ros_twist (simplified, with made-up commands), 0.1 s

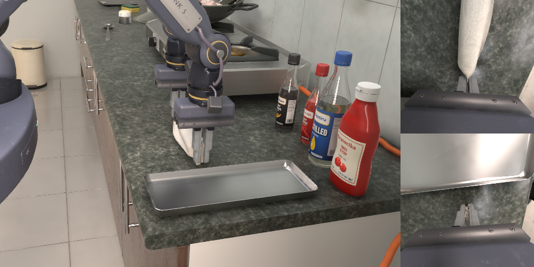R 512 -99 15, 0 -1 -100, -100 -5 0, 8. L 503 135 15, 0 0 -100, -100 -5 0, 4. Base. Camera 316 -857 425, 22 88 -42, 97 -22 5

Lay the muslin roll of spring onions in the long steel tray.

right_twist: {linear: {x: 0.002, y: -0.004, z: 0.007}, angular: {x: 0.00, y: 0.00, z: 0.00}}
right_gripper: {position: 0.003}
left_twist: {linear: {x: 0.000, y: 0.000, z: 0.000}, angular: {x: 0.00, y: 0.00, z: 0.00}}
left_gripper: {position: 0.004}
cmd_vel: {linear: {x: 0.000, y: 0.000}, angular: {z: 0.00}}
